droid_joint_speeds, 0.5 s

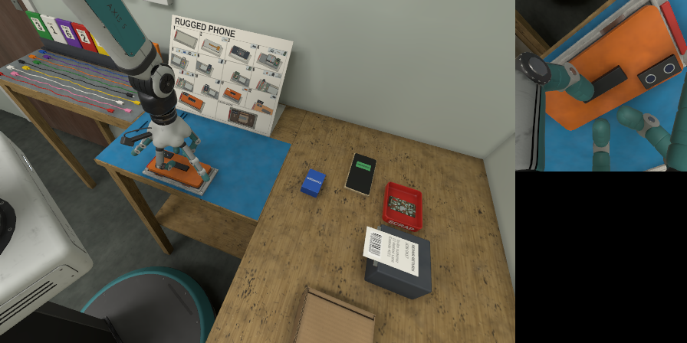R joints -17 29 130 0 21 -6, 430 113 60, 0 0 -100, 92 38 0, 32, tips 0 -24 132, 112 -36 130, 14 19 132, -14 19 132, -112 -36 130. Torso joints 743. Base. Camera 235 -355 604, 47 40 -79, 69 -72 4

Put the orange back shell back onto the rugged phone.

[0.00, -0.61, 0.24, 0.00, 0.37, 0.00, 0.72, 0.000, -0.005, 0.000, 0.000, 0.000, 0.000, 0.003, 0.003, 0.000, -0.002, 0.004, 0.002, 0.000, 0.000, 0.000, 0.000, 0.000, 0.000, 0.000]
